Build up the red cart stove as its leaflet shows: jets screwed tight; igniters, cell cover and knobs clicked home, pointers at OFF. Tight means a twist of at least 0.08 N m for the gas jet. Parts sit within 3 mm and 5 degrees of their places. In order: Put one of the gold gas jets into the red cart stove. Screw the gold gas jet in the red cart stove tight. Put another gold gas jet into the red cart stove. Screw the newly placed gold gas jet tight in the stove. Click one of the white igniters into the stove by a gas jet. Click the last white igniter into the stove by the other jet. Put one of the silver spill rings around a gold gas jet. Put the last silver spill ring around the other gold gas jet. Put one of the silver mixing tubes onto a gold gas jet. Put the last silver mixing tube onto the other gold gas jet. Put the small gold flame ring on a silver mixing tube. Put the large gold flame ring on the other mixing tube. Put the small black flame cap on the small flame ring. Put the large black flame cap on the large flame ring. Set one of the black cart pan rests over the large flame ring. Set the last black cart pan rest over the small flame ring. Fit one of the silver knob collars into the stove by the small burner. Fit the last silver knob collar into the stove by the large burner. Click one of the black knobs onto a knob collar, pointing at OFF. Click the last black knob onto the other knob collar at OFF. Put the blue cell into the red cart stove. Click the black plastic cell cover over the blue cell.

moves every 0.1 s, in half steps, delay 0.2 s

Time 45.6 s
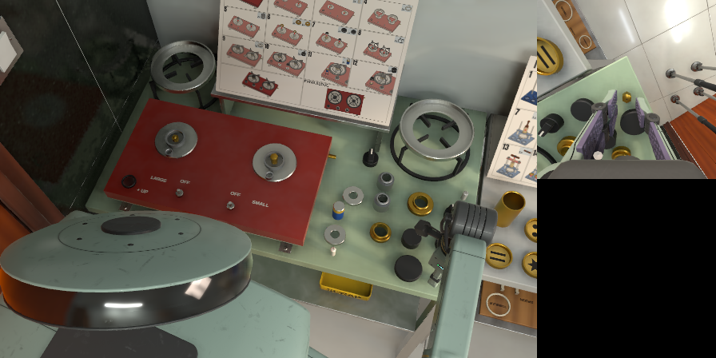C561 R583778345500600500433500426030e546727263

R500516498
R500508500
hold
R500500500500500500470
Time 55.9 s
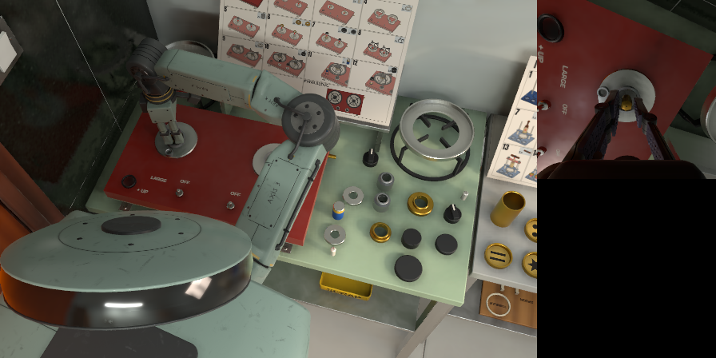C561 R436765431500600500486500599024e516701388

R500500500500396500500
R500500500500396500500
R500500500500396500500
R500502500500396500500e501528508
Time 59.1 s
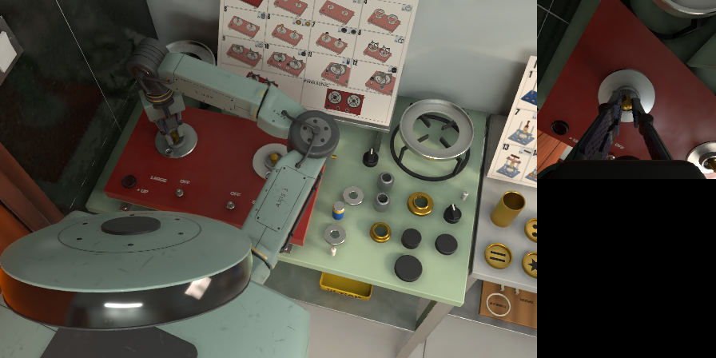C561 R436765431500600500592500538016e516721393

R500500500500546498500
R500500500500586498500
R502500500500606500500
R502500500500610500500
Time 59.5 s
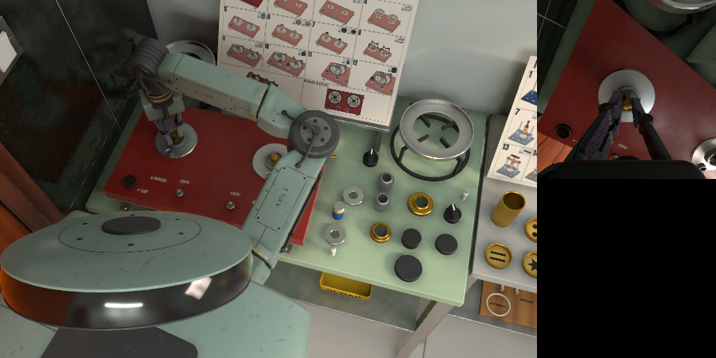C561 R436765431500600500599500516016e516719393

R502500500500606500500
R502500500500606500500
R500500500500608500500
R500500500500610500500
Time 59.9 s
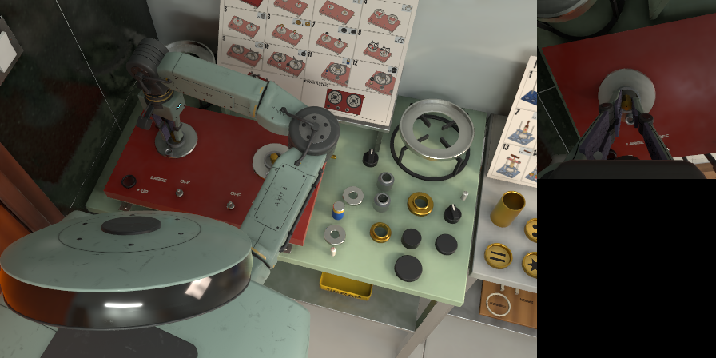C561 R436765431500600500585500447016e517716392

R502500500500610500500
R502500500500608500500
R502500500500610498500
R500500500500610498500
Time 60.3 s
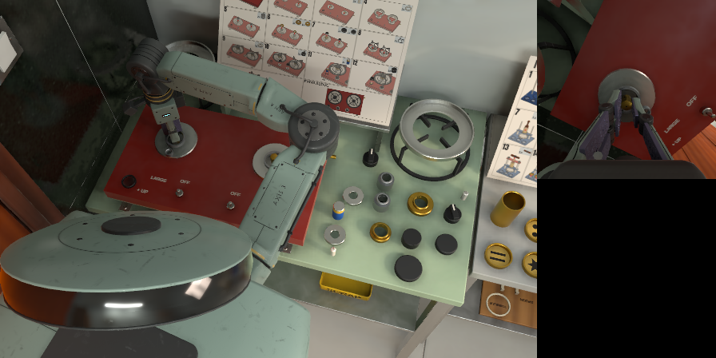C561 R436765431500600500521500402016e517711391

R500500500500608500500
R502500500500610500500
R502500500500610500500
R502500500500610500500e498502502
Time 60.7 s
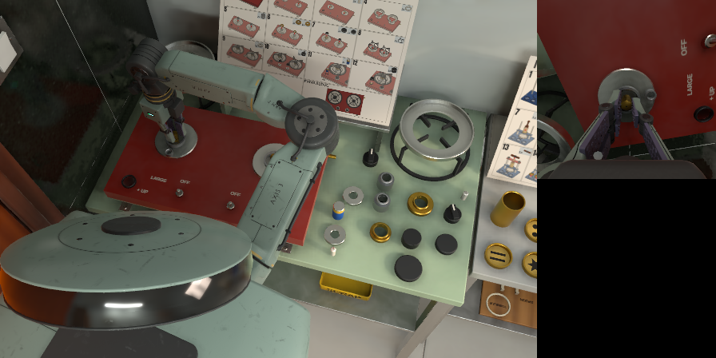C561 R436765431500600500443500418016e516705389

R500500500500608500500e500510504
R500498500500606500500e498498500
R500498500500606500500e500506502
R500498500500608500500
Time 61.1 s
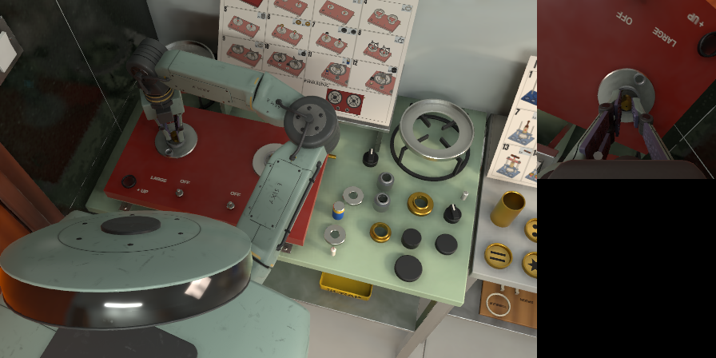C561 R436765431500600500401500486016e516703389

R500498500500608500500e498502502
R500498500500608500500e502506502
R500498500500608500500
R500498500500610500500
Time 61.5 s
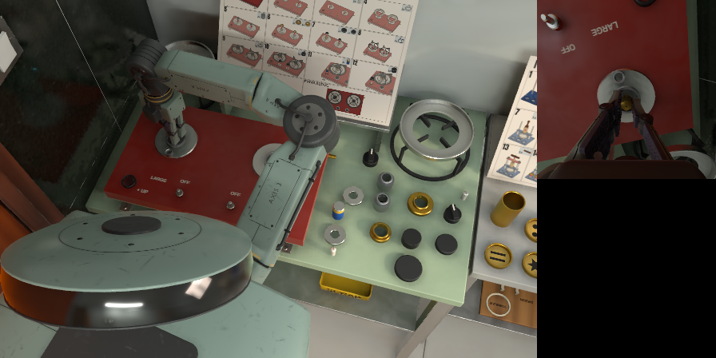C561 R436765431500600500422500562016e516703389

R500498500500610500500
R502498500500602500500e494476492
R500498500500562500500
R500498500500524500500
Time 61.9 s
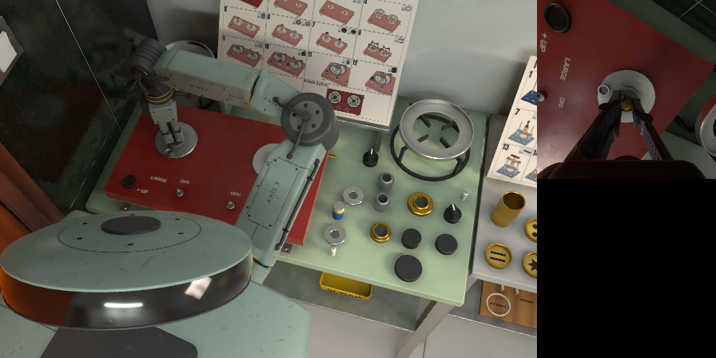C561 R436765431500600500492500600016e515699387

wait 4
R502496500
hold
hold
R502496500500500500510
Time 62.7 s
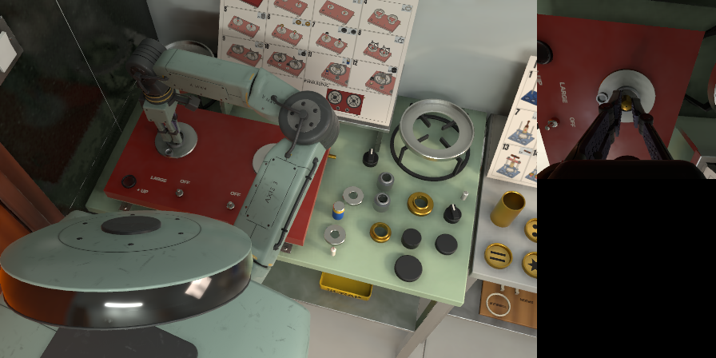C561 R436765431500600500520500598016e515697387

R502496500500500500508
hold
hold
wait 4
R500502500500492500500
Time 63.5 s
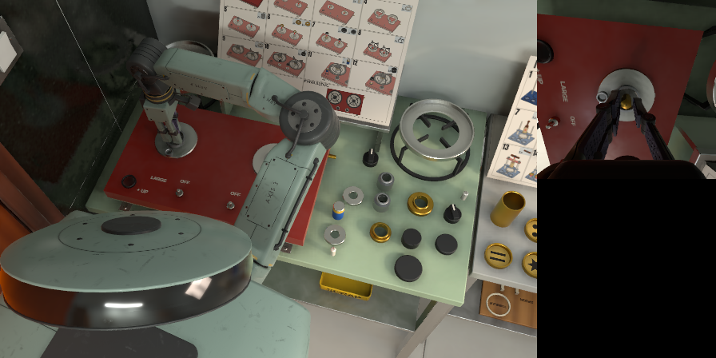C561 R436764431500600500520500598024e515697387

R500502500500476500500
R500502500500450500500
R500502500500420500500
R498500500500402500500
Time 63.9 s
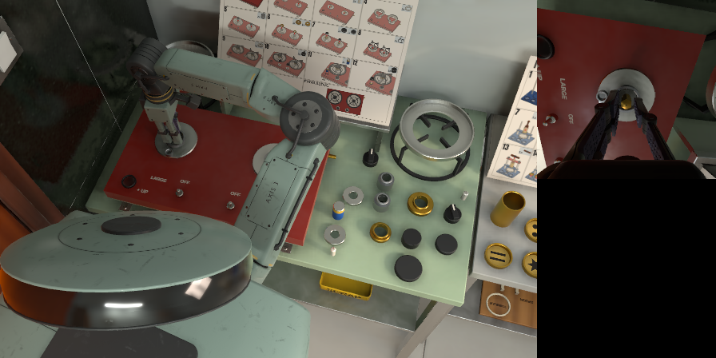C561 R436765431500600500507500600024e515699387

R498500500500398500500
R500500500500396500500
R500500500500396500500
R500500500500396500500
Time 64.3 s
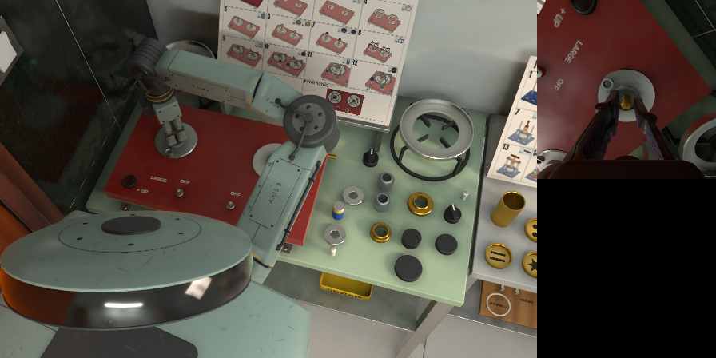C561 R436765431500600500447500585024e516703389

R500500500500396500500e503528508
R500500500500396500500
R500500500500396500500
R500500500500396500500
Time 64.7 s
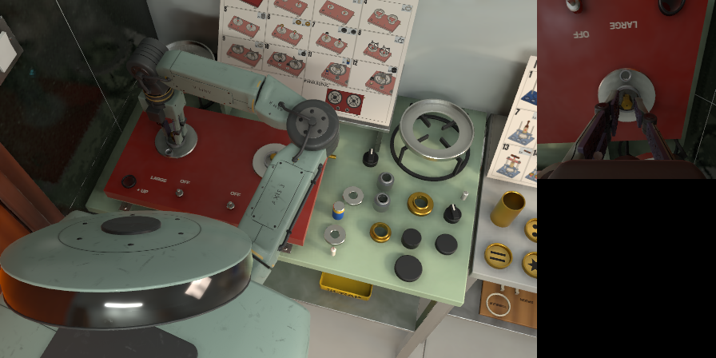C561 R436765431500600500401500513024e517710391

R500500500500396500500
R500500500500396500500
R500500500500398500500
R500502500500396500500e498524506
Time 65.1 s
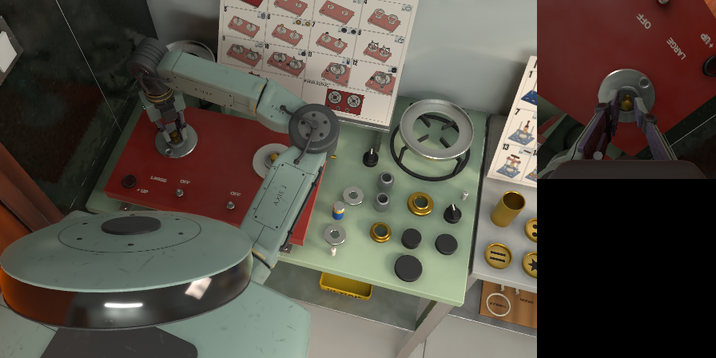C561 R436765431500600500415500447024e517714391

R500500500500396500500
R500500500500396500500
R500500500500396500500e502504500
R500500500500396500500e504488496
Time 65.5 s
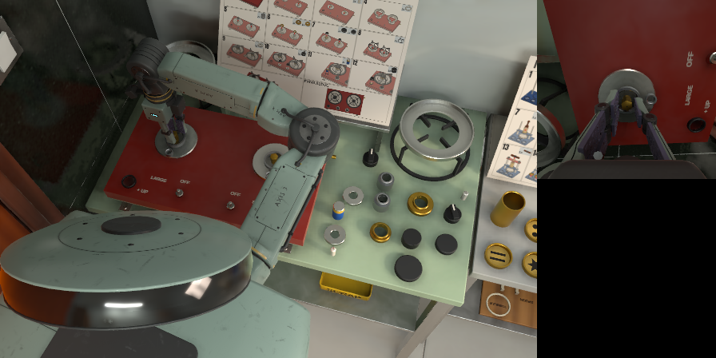C561 R436765431500600500477500403024e517718393

R500500500500394500500
R500500500500396500500
R500500500500396500500
R500500500500396500500e500490498
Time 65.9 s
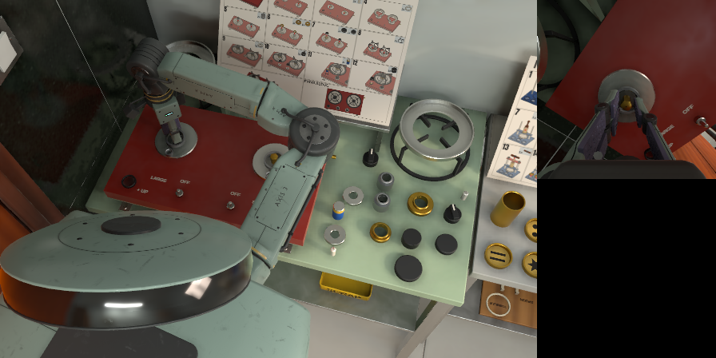C561 R436765431500600500552500415024e517718393

R500500500500396500500e502482496
R500500500500398500500
R500500500500398500500
R500500500500420500500
